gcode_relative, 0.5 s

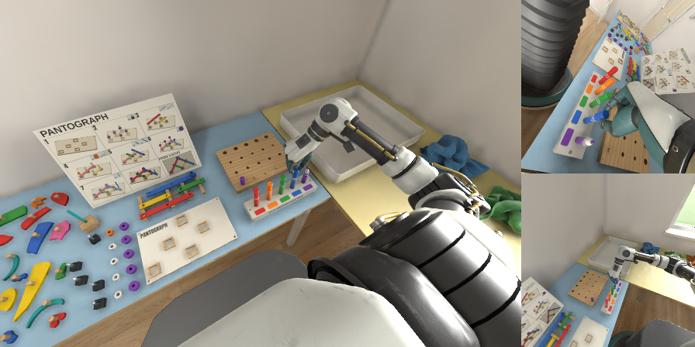R 363 -345 147, 0 -3 -100, 11 99 -2, 6, tips 15 31 124, 16 59 125, 7 45 62, -10 42 56, -22 42 51. Base. Head -29 54. Camera 68 -41 702, 50 -28 -82, -48 -88 1

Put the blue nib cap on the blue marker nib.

G91 G1 X-0.1 Y0.3 Z-1.0 A0.0 B0.0 C0.0 S12.0
M100 (thumb) -1.1 -13.7 2.6
M100 (index) -1.7 13.5 3.2
